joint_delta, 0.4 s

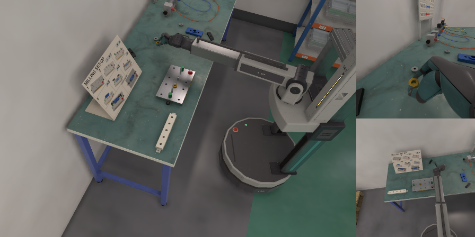R joints 25 87 271 -38 -45 106, 855 -451 66, 66 -11 -75, -16 -99 0, 6, tips 16 28 121, 15 66 123, 7 32 76, -8 29 69, -16 31 60. Torso joints 590. Base. Camera 833 1075 1415, -7 -55 -83, -100 1 7

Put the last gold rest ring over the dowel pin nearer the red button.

R451539434488440519494t501513496i502486497m500500495r500500495l500500497 B500500500
